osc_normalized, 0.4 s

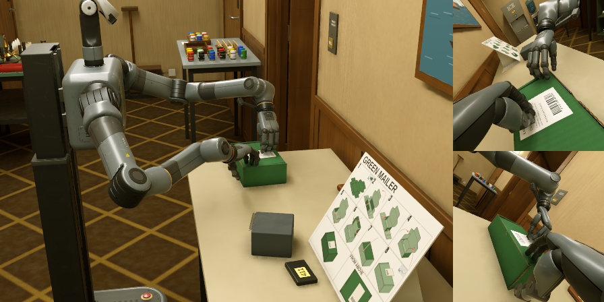R 519 -75 873, 29 31 -90, 61 67 43, 59, tips 17 9 123, 27 85 124, 6 85 124, -16 85 121. L 616 51 892, -9 -2 -100, -14 99 -1, 0, tips 17 -44 123, 24 -54 124, 6 -49 123, -13 -51 120. Base. Camera 242 -1781 1605, 12 93 -36, 99 -14 -2

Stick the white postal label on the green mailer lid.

[0.000, 0.005, -0.024, 0.002, 0.006, 0.002, -0.24, 0.000, 0.000, 0.000, 0.000, 0.000, 0.000, 0.000, 0.000, 0.000, 0.000, 0.000, 0.000, -0.094, -0.168, 0.015, 0.000, 0.000, 0.000, 0.99, 0.000, 0.000, 0.000, 0.000, 0.000, 0.000, 0.000, 0.000, 0.000, 0.000, 0.000, 0.000, 0.000, 0.000, 0.000]
